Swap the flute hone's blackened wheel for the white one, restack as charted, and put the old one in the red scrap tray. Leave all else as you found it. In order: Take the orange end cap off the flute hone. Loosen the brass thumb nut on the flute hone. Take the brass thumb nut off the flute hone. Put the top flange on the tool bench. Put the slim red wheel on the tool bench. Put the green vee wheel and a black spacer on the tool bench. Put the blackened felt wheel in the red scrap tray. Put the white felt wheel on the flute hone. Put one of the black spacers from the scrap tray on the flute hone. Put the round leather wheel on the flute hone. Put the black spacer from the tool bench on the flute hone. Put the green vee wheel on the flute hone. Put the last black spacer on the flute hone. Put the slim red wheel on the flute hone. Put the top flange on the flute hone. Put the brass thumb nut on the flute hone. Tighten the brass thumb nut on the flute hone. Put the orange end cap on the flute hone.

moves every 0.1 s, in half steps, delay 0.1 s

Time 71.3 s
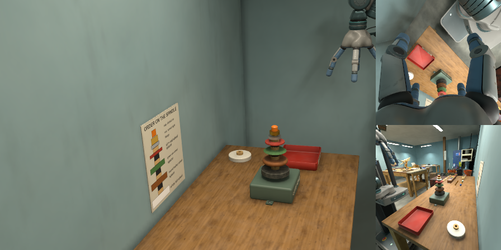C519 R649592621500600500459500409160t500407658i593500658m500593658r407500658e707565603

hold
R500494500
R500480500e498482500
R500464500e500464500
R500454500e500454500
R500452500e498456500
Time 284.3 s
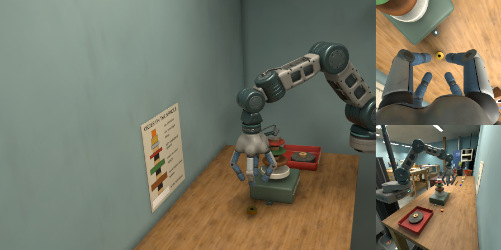C519 R540658548501600501473501404053t500464657i536500657m500536657r464500657e605566568

R489568488498482500500
R495544495500490502500
R500520498500494502500
hold
hold
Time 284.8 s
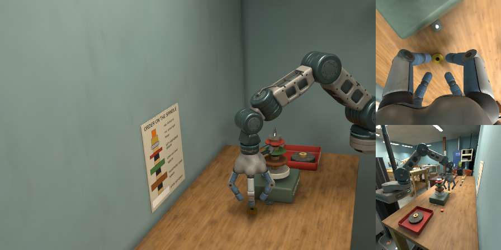C519 R537671545500600500485500401053t500464657i536500657m500536657r464500657e598573565

hold
hold
R501524504
R499548504
R499558504
R499550502
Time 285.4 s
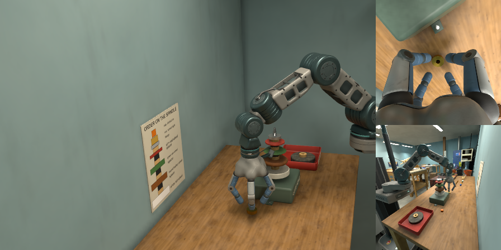C519 R538676546500600500485500401053t500464657i536500657m500536657r464500657e597574565

R500530502
hold
hold
hold
R500500500t500511500i489500500m500488500r512500500
hold
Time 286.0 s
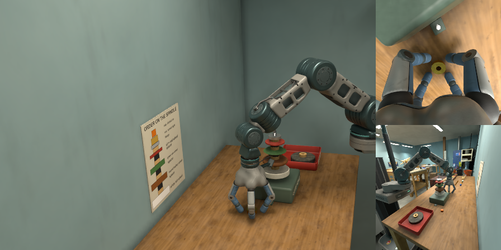C519 R537683546500600500485500401053t500464657i536500657m500536657r464500657e594577564

Rt500511500i489500500m500488500r512500500
Rt500502499i497500499m500496499r503500499
Rt500507496i488500494m500487494r512500494
Rt500515492i476500487m500475486r524500487
Rt500520490i469500482m500468481r531500482
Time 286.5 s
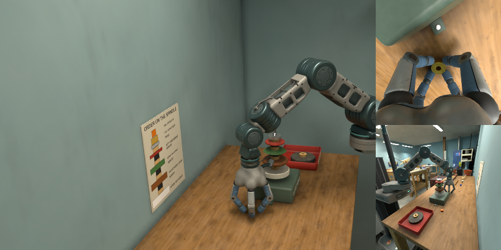C519 R537683546500600500485500401033t500474657i526500657m500526658r474500657e594577564

Ri470500483m500470482
R502486501500496500500r529500483
R503462505500488500500
R509436510500476500500
R515416519500460500500
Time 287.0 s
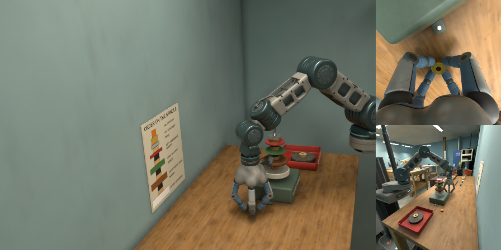C519 R538679546500600500489500401030t500476656i525500656m500525657r476500656e596575565

R518406524500450500500
R521404528500446500500
R523406529500446498500
R526406531500446498500
R527408535502448500500
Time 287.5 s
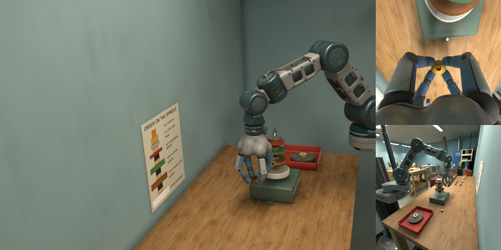C519 R542658552499600500528500404030t500476656i525500656m500525657r476500656e607564573

R527410537502448500500
R530412540500448498500
R533416542500446498500
R536418547500446500500
R539422550500446500500
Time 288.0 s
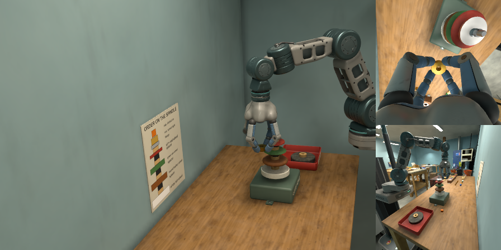C519 R551632563500600500573500432030t500476656i525500656m500525657r476500656e620557581

R545436559501448498500
R549454566501448498500
R545480559500454500500
R533508543500464500500
R518520522501478498500
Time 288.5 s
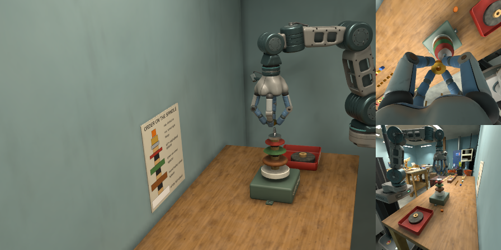C519 R563617578499600500596501473029t500476656i525500656m500524657r476500656e634553591

R506514507
R500504502500498500500
hold
hold
hold
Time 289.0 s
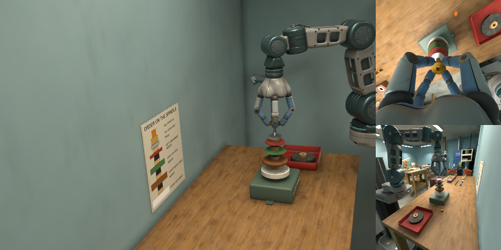C519 R565620581500600500599500484029t500476656i525500656m500524657r476500656e636553593

R498508499
R498516499
R498518499
R500514500
R500512500
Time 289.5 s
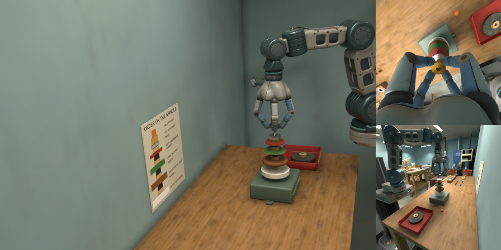C519 R564623581500600500599500483029t500476656i525500656m500524657r476500656e635553593

R500510500
R500506500
hold
hold
hold
